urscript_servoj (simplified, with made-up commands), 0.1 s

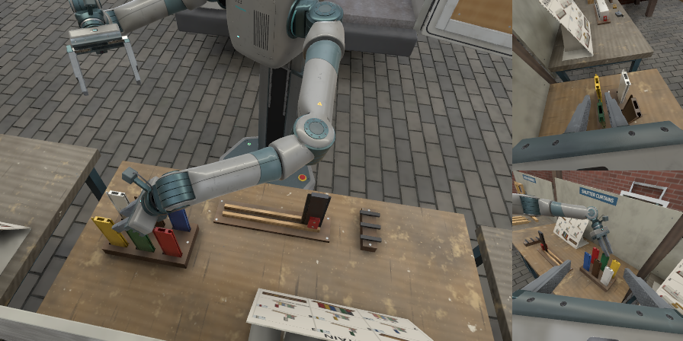R joints 62 41 -37 117 -97 66 -3, 637 -76 394, 40 79 -46, 90 -43 4, 128. L joints 79 33 -74 62 104 -58 139, 848 168 212, 34 -61 -72, -87 -49 0, 35. Torso joints 731. Base. Camera 947 687 955, -48 -38 -79, -64 77 1
right: servoj([1.0751, 0.7070, -0.6416, 2.0339, -1.6949, 1.1557, -0.0458])
right: rq_move(0)
left: servoj([1.3772, 0.5821, -1.2940, 1.0819, 1.8209, -1.0089, 2.4275])
left: rq_move(185)
set_torso([0.731])
set_base([0.000, 0.000, 0.0000])

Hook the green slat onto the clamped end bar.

left: servoj([1.3346, 0.5841, -1.2860, 1.0758, 1.8200, -0.9897, 2.3898])
left: rq_move(197)
set_base([0.000, 0.000, 0.0001])
